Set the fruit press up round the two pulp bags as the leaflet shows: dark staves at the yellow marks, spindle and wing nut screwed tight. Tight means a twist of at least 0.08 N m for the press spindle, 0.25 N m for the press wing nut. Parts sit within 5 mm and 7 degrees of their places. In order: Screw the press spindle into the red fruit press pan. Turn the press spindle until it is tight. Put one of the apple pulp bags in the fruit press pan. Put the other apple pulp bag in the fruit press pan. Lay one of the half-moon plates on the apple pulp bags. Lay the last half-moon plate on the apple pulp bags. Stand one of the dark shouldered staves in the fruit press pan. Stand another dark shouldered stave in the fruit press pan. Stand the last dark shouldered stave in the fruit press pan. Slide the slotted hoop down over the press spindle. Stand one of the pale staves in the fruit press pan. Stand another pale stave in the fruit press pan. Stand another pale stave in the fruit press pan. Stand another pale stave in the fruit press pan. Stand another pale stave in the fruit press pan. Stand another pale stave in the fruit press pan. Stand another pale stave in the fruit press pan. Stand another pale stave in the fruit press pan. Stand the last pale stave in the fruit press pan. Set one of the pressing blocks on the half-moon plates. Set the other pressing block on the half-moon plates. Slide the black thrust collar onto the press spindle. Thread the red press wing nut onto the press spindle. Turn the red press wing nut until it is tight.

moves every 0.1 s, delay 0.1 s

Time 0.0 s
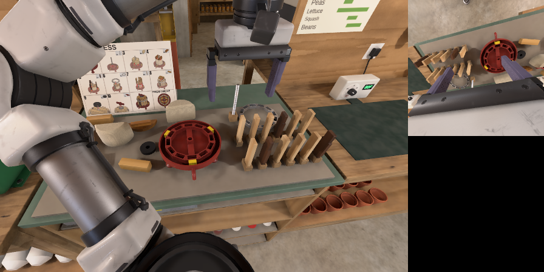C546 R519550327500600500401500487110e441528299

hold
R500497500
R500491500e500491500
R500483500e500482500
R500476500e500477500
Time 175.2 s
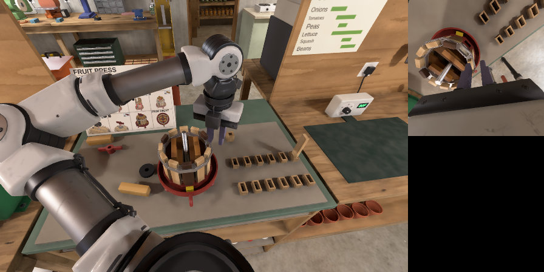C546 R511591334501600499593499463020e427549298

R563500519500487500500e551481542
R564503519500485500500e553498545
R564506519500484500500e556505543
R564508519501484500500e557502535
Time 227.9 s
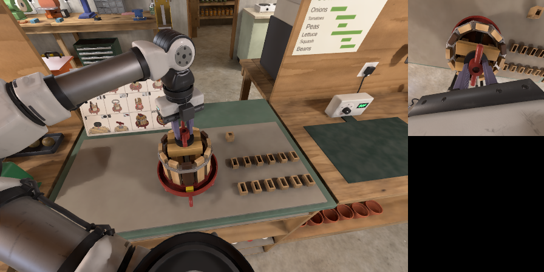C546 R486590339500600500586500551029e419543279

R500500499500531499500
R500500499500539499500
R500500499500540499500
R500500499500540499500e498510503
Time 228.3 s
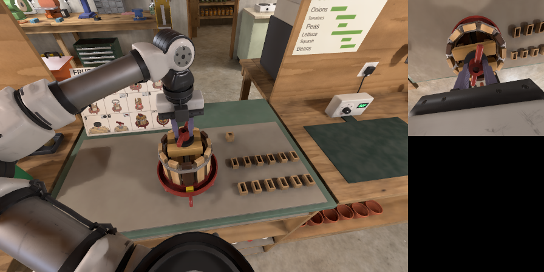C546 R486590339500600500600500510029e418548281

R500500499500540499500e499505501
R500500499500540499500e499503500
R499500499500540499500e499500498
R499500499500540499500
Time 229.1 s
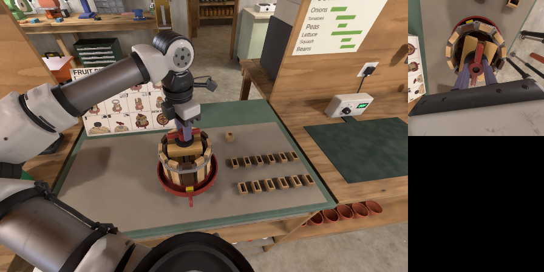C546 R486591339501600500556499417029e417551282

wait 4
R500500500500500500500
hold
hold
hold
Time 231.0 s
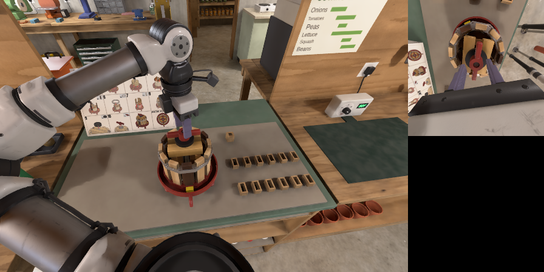C546 R485584339501600500550499413045e419548282

R501465500
R501480500
R500492500
hold
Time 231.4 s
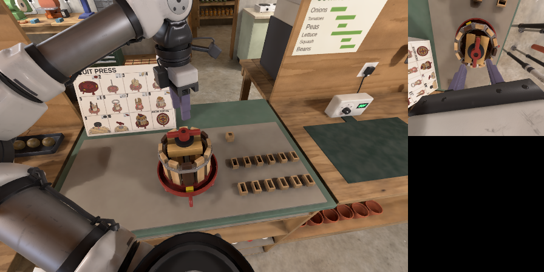C546 R485569339501600499550499413045e422541283

hold
hold
hold
hold
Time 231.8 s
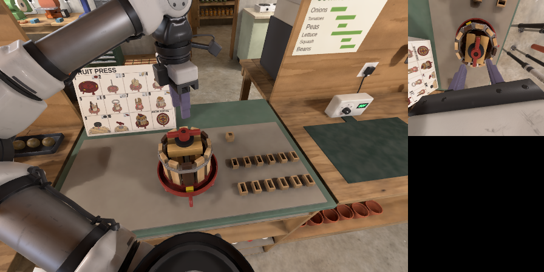C546 R485569339501600499550499413045e422540283

hold
hold
hold
hold
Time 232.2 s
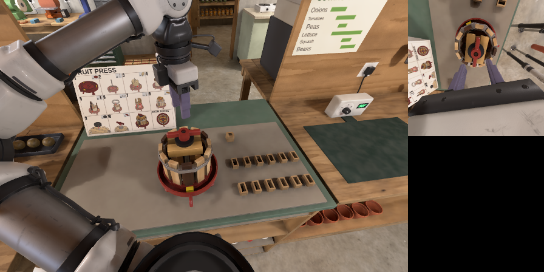C546 R485569339500600499550499413045e422540283

done
